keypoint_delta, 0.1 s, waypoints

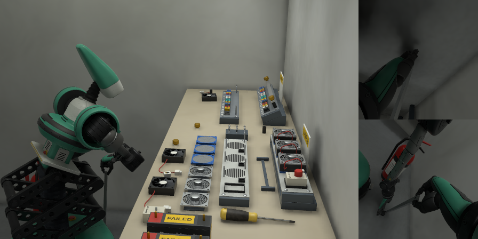R -434 1092 2369, -17 97 19, -89 -23 39, 4, tips 16 33 124, 16 60 125, 7 45 63, -10 43 56, -22 42 51. L -475 1410 2449, 57 32 75, 9 -94 33, 28, tips 55 -104 74, 27 -143 97, 4 -150 106, -17 -145 98, -40 -123 85. Base. Camera 1509, 0 31 95, 100 1 0

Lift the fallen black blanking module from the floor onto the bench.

R496500493496500502504501498t503524490i505474488m500500500r500499500l501500501 L500500500500504498500496502t500500500i500500500m500497496r500501500l500500500 B501500500
